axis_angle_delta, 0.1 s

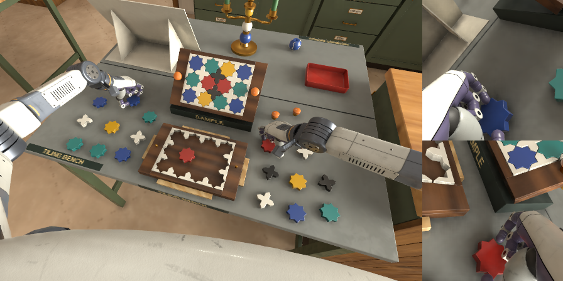R 524 -135 3, 0 0 -100, 79 61 0, 31, tips 16 15 107, 16 79 108, 6 43 74, -10 41 65, -22 39 59. L 655 409 9, 0 0 -100, -88 47 0, 25, tips 17 -19 108, 16 -74 108, 6 -44 69, -10 -40 61, -21 -40 55. Head 8 57. Camera 119 10 631, 53 8 -84, 15 -99 0

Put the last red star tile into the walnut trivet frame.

right position: 0.0 0.0 0.0; gripper: 3.1; thumb: 0.0 0.1 0.0; index: 0.0 0.0 0.0; middle: 0.0 0.1 -0.1; ring: 0.0 0.0 0.0; little: 0.0 0.0 -0.1
left position: -0.6 -0.9 2.7; rotation: -0.41 0.39 0.83 0.2; gripper: 1.0; thumb: 0.0 -1.6 -0.6; index: 0.3 1.6 -0.7; middle: 0.0 0.0 -0.3; ring: 0.0 0.0 -0.2; little: 0.0 0.0 -0.2
